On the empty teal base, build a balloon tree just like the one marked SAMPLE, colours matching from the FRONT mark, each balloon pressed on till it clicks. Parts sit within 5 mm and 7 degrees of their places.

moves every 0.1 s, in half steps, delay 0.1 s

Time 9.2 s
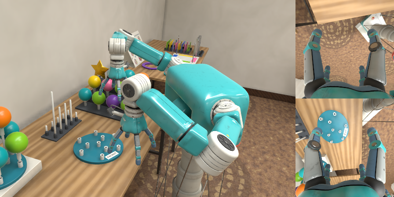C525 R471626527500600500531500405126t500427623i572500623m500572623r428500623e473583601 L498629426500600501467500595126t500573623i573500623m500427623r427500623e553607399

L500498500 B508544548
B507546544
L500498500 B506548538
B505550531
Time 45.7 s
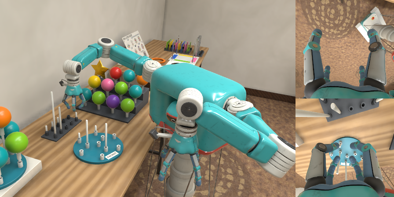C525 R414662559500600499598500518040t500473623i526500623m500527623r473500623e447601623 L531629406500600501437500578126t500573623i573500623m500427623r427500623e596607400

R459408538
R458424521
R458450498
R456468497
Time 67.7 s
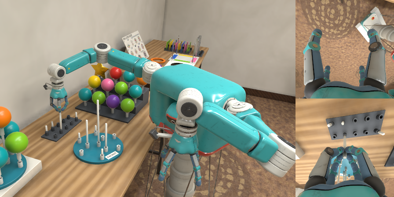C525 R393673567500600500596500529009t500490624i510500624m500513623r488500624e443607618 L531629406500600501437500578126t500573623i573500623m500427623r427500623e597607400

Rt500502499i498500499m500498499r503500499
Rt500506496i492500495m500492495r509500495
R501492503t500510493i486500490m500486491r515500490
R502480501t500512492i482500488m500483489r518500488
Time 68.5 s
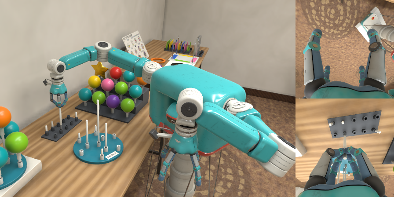C525 R394666567500600499596500529004t500493623i508500623m500511623r490500623e444606619 L531629406500600501437500578126t500573623i573500623m500427623r427500623e597607400

R571486485
R591492484e520476526
R595486490499500502500e526478535
R592470497498500510500e532480541
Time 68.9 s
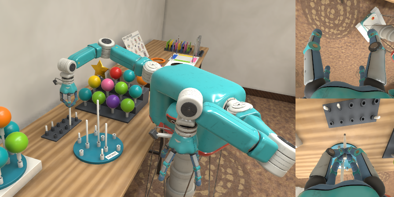C525 R410664563499600500596501530004t500493623i508500623m500511623r490500623e447602624 L531629406500600501437500578126t500573623i573500623m500427623r427500623e597607400

R591464501497500514500
R594466494495500513500
R596478482
R593494472499500496500
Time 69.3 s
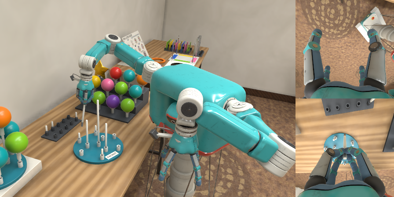C525 R430657562489599497595511529004t500493623i508500623m500511623r490500623e454597632 L532629406500600501437500578126t500573623i573500623m500427623r427500623e597607400

R589504466503498486500
R584512467504498482500
R567518473505500487500
R541524485503500492500
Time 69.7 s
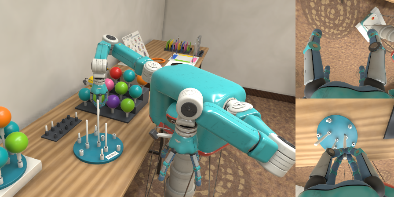C525 R449659554498600499595502530004t500493623i508500623m500511623r490500623e451598628 L531629406500600501437500578126t500573623i573500623m500427623r427500623e597607400

R519520494
R507510498
R502500501
hold
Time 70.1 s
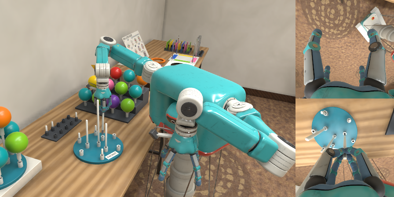C525 R453663553500600500595500530004t500493623i508500623m500511623r490500623e448599624 L531629406500600501437500578126t500573623i573500623m500427623r427500623e597607400

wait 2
R502502501
R502508501
R500510500
R500510500
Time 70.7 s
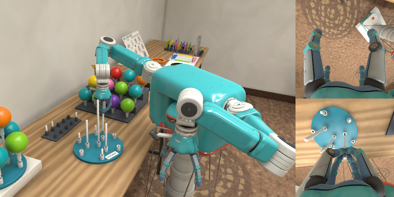C525 R453665553500600500595500530004t500493623i508500623m500511623r490500623e448599624 L531629406500600501437500578126t500573623i573500623m500427623r427500623e597607400

R502514501
R502516501e498498499
R499518502
R499518502
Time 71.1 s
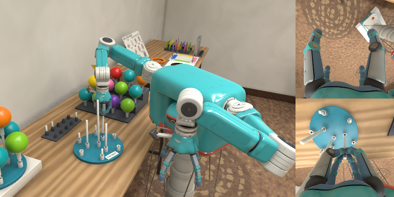C525 R452668553500600500595500530004t500493623i508500623m500511623r490500623e448600624 L531629406500600501437500578126t500573623i573500623m500427623r427500623e597607400

R499518502
R501514503
R501506503
hold
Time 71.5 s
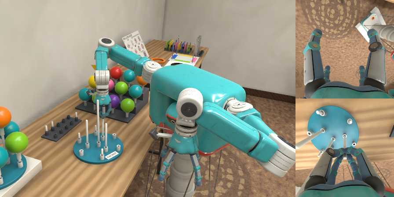C525 R452672553500600500595500530004t500493623i508500623m500511623r490500623e447601623 L531629406500600501437500578126t500573623i573500623m500427623r427500623e597607400

R500498500
hold
Rt500507496i488501493m500487493r513501492
R502496501t500502499i496500498m500496498r505500498
Rt500499500i501500500m500501500r499500500
R502494501t500498500i502500500m500502500r498500500
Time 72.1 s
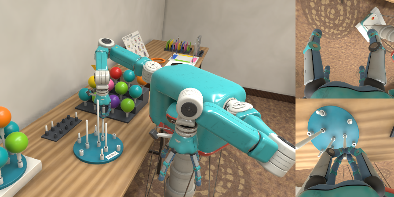C525 R452672553500600500595500530006t500492623i508500623m500511623r489500623e447602623 L531629406500600501437500578126t500573623i573500623m500427623r427500623e597607400

R501490503t500497500i503500500m500503500r497500500
R499480502t500496500i504500500m500504500r496500500
R499470502t500487500i513500500m500512500r488500500
R498460506t500485500i516500500m500513500r487500500
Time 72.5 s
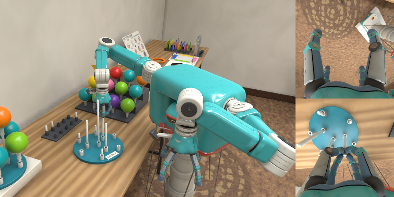C525 R452669553500600500595500530013t500488623i512500623m500515623r486500623e447601624 L531629406500600501437500578126t500573623i573500623m500427623r427500623e597607400

R492458516t500487500
R473472539
R452494557
R432514554
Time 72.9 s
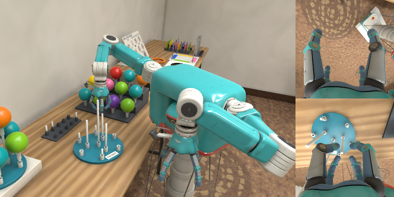C525 R448663559500600500595500530039t500474623i526500623m500526623r474500623e452598629 L531629406500600501437500578126t500573623i573500623m500427623r427500623e597607400

R417524540
R406528524499500504500
R402528511498500506500
R404526508
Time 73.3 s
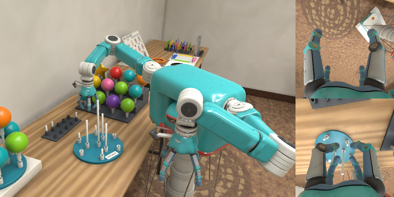C525 R429669567499600499595501530040t500473623i527500623m500527623r474500623e455599634 L531629406500600501437500578126t500573623i573500623m500427623r427500623e597607400

R402524507501502503500
R401524509502502501500e471516464
R403524510501500498500
R403524510
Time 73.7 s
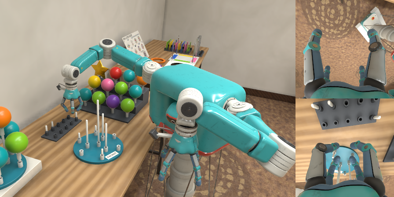C525 R404675569500600500596500530040t500473623i527500623m500527623r474500623e447604625 L531629406500600501437500578126t500573623i573500623m500427623r427500623e597606400

R404530512
R407534511
R417538511
R444540507
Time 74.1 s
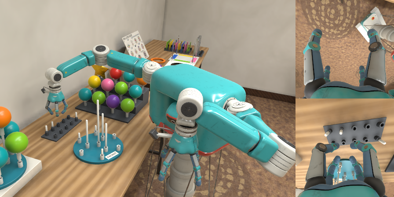C525 R384683571500600500596500530040t500473623i527500623m500527623r474500623e440612613 L531629406500600501437500578126t500573623i573500623m500427623r427500623e597606400

R471536504
R489520502
hold
R502498501
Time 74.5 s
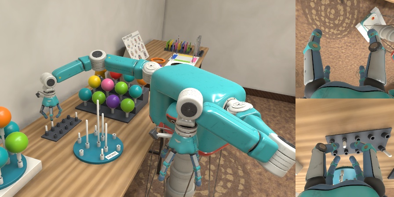C525 R380689572500600500595500530040t500473623i527500623m500527623r474500623e439616610 L531629406500600501437500578126t500573623i573500623m500427623r427500623e597606400

hold
R502500501t500504500i496500500m500496500r505500500
R502514501t500505500i495500500m500495500r506500500
R503530499t500505500
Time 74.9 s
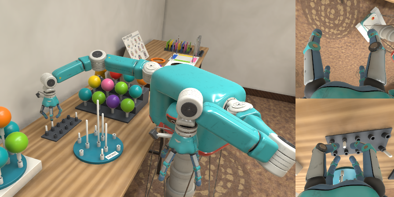C525 R380689572500600500596501530037t500475623i526500623m500526623r475500624e439616610 L531629406500600501437500578126t500573623i573500623m500427623r427500623e597606400

R502536501t500505500i495500500m500495500r506500500
R502534501t500505500i495500500m500495500r506500500
R502528501t500505500i495500500m500495500r506500500
R502520501t500505500i495500500m500495500r506500499
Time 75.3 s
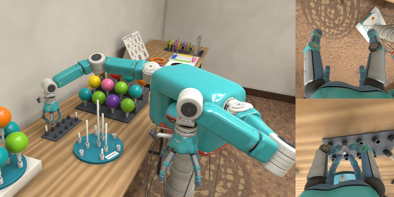C525 R380698572500600500596500530024t500482623i519500623m500519623r483500624e438621608 L531629406500600501437500578126t500573623i573500623m500427623r427500623e597606400

Rt500505500i495500500m500495500r506500499
R502500501t500505500i495500500m500495500r506500500
Rt500505500i495500500m500495500r505500500
Rt500505500i495500500m500495500r505500500
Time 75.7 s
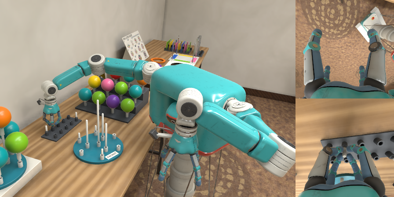C525 R380700572500600500596500530014t500487623i515500623m500515623r488500623e438622608 L531629406500600501437500578126t500573623i573500623m500427623r427500623e597606400

Rt500505500i495500500m500495500r506500500
Rt500500499i494500500m500494500r506500500
R501496503t500499499i499500499m500494499r500500499
R501486503t500504498i495500497m500496498r505500497
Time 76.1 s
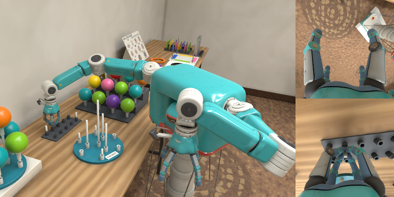C525 R380699572499600500596501530008t500489624i512500625m500510624r491500625e438622608 L531629406500600501437500578126t500573623i573500623m500427623r427500623e597606400

R500474500t500509496i489500493m500491494r512500493
R500462500t500513494i483500491m500486491r518500490
R506456496t500513494i482500490m500484490r519500489
R524462475
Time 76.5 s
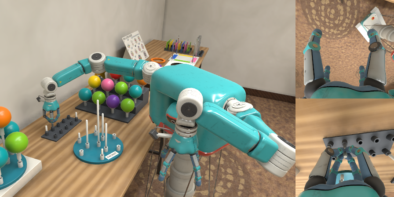C525 R380694572499600500596500529005t500491623i511500623m500509623r492500623e438619609 L531629406500600501437500578126t500573623i573500623m500427623r427500623e597606400

R545472452
R560478434501500498500t500512493e502478494
R565484426e497478484
R566488424e496486482
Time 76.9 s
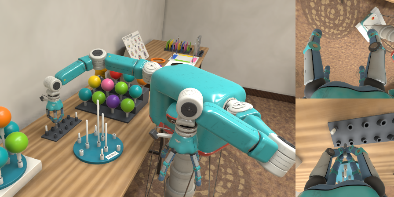C525 R390688560500600500596500530004t500491623i511500623m500509623r493500624e439614610 L531629406500600501437500578126t500573623i573500623m500427623r427500623e597607400

R565490421e494498476
R561490420e491498465
R557492419e490498456
R555492413e490506452
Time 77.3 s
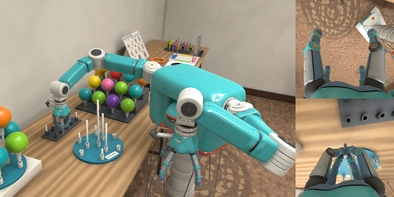C525 R403687542500600500596500529004t500491623i511500623m500509623r493500624e437613604 L531629406500600501437500578126t500573623i573500623m500427623r427500623e597606400

R554492415e491506442
R560492428
R572494443
R581496459i482499489r517499489
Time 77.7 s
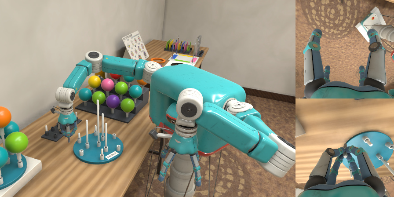C525 R416686525500600500596500529004t500491623i511500623m500509623r493500624e436613593 L531629406500600501437500578126t500573623i573500623m500427623r427500623e597607400

R580502474
R559512485
R532520494
R513514500
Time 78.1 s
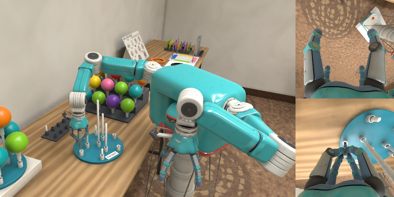C525 R430688519500600500596500529004t500491623i511500623m500509623r493500623e435613589 L531629406500600501437500578126t500573623i573500623m500427623r427500623e597607400

hold
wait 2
Ri482499489r517499489
Ri482499489r517499489
R501498503i482499489r517499489
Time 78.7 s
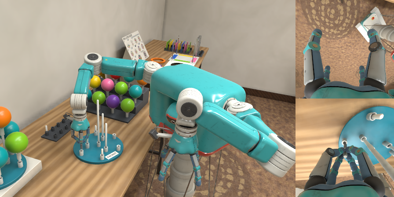C525 R431689519500600500596500529004t500491623i511500623m500509623r493500623e435614588 L531629406500600501437500578126t500573623i573500623m500427623r427500623e597607400

Ri482499489m501485490r517499489
Ri482499489m501485490r517499489
Ri482499490m501485491r517499490
Ri482499490m501485491r517499490
R501500498i482499489m501485491r517499489
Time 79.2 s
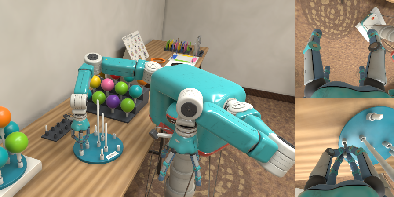C525 R431690519500600500596500530004t500491623i511500623m500509623r493500623e435614588 L531629406500600501437500578126t500573623i573500623m500427623r427500623e597607400

R502504494i482498489m501485491r517498489
R502508494i482498489m501485491r517498489
R501510498i482498489m501485491r517498489
R502512501i482498489m501485491r517498489
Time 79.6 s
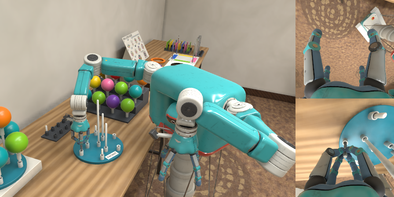C525 R431691518500600500596500530004t500491623i511500623m500509623r493500623e435615587 L531629406500600501437500578126t500573623i573500623m500427623r427500623e597607400

R502514501i482498489m501485491r517498489
R502516501i482498489m501485491r517498489
R502518501i482498489m501485491r517498489
R503518503i482498489m501485491r517498489
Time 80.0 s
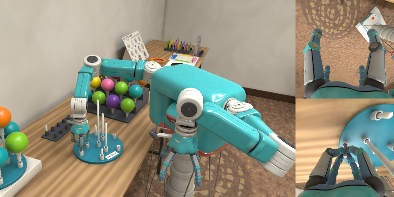C525 R431694518500600500596500529004t500491623i511500623m500509623r493500623e435617587 L531629406500600501437500578126t500573623i573500623m500427623r427500623e597607400

R503516503i482498489m501485491r517498489
R502512501i482498490m501485492r517498490
Ri482498490m501485492r517498490
Ri482498489m501485491r517498489
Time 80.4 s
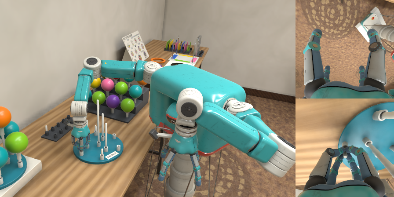C525 R431698519500600500596500530004t500491623i511500623m500509623r493500623e435619586 L531629406500600501437500578126t500573623i573500623m500427623r427500623e597607400

Ri482498489m501485491r517498489
Ri482498489m501485491r517498489
Rt500506497i491499495m501492496r509499495
R502498501t500501500i500500501m500500501r500500501
R502496501t500499500i501500500m500502500r498500500
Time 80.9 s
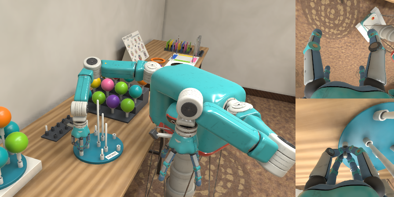C525 R431698519500600500596500530005t500491623i511500623m500509623r492500624e435619586 L531629406500600501437500578126t500573623i573500623m500427623r427500623e597607400

R502494501t500497500i502500500m500503500r497500500
R502488501t500496499i503500499m500504499r497500499
R502474501t500492499i508500499m500508499r490500499
R495460502t500485500i515500500m500515500r483500500
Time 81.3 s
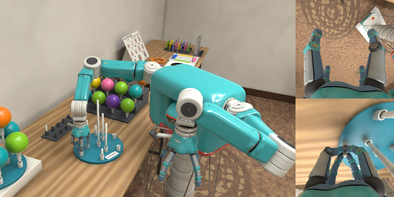C525 R431697518500600500596500530012t500487623i514500623m500513623r489500624e435619586 L531629406500600501437500578126t500573623i573500623m500427623r427500623e597607400

R484448503t500487500i512500500r485500500
R464444506500504500500
R439444516500512500500
R424454534500516500500
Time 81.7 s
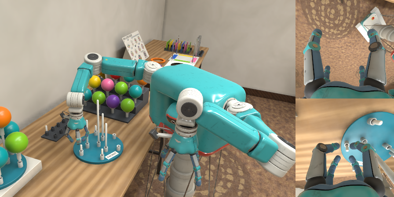C525 R426686519500600500596500527039t500474623i526500623m500526623r475500623e435614588 L531629406500600501437500578126t500573623i573500623m500427623r427500623e597607400

R423472555500518500500e504484536
R428490570500520500500e505490540
R434504578500522500500
R435510581500520500500
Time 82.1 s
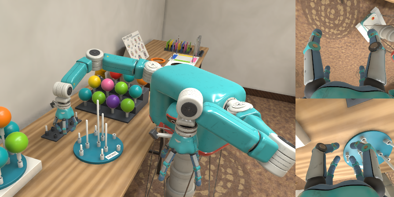C525 R409682532500600500599500513040t500473623i527500623m500527623r473500623e436611596 L531629406500600501437500578126t500573623i573500623m500427623r427500623e597606400

R434510578499520502500
R431510573499520502500
R426508569502520501500
R421506561502516501500
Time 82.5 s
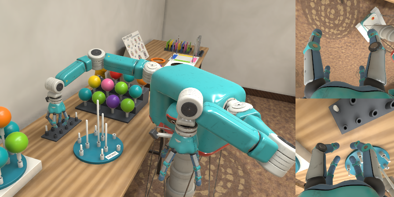C525 R394684549500600499600500497040t500473623i527500623m500527623r473500623e437613604 L531629406500600501437500578126t500573623i573500623m500427623r427500623e597607400

R418506551499510502500
R433510539
R454516526
R476514513
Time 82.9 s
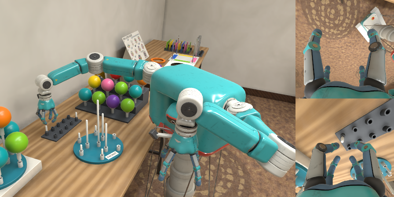C525 R378687559500600499600500491040t500473623i527500623m500527623r473500623e436617600 L531629406500600501437500578126t500573623i573500623m500427623r427500623e597607400

R492506504
hold
hold
hold
hold
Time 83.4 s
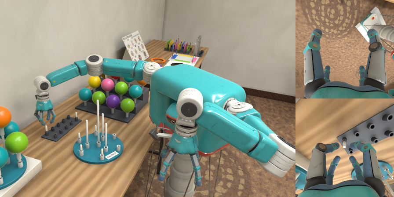C525 R376689560500600500600500491040t500473623i527500623m500527623r473500623e436619598 L531629406500600501437500578126t500573623i573500623m500427623r427500623e597607400

R500514500t500505500i495500500m500495500r506500500
R500530500
R502536501t500505500i495500500m500495500
R502534501t500505500i494500500m500495500r506500500
